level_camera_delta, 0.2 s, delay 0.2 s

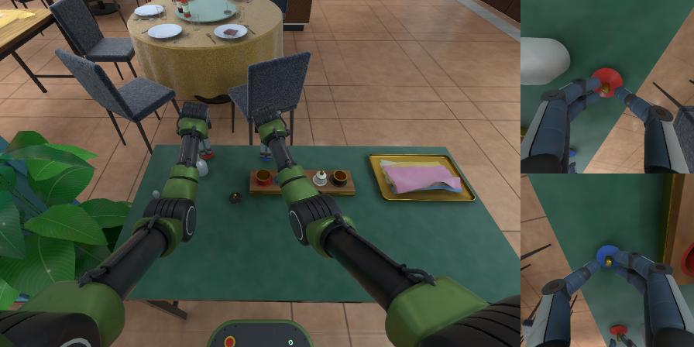R 26 687 644, 0 100 0, -11 0 -99, 19, tips 0 -18 145, 12 18 146, -12 17 146. L -222 688 662, 0 100 0, -29 0 96, 20, tips 0 19 145, 12 -18 146, -12 -18 146. Base. Head 0 52. Camera 727, 0 79 61, 100 0 0

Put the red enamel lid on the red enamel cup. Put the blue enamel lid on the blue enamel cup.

R501510500500500500502t500499500i500499500m500501500 L500509500500500500499t500500500i500501500m500500500 B500500500
